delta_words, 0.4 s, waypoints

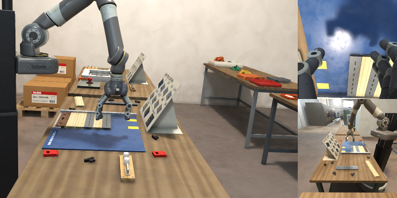R -131 442 1468, 0 100 0, -99 0 -11, 105, tips 0 -64 180, 30 78 180, 0 64 182, -30 75 180. Base. Camera 541, 2 23 97, 100 -9 0

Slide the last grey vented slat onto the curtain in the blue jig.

R right 0 open 47t500471495i500547478m500526496r500548479
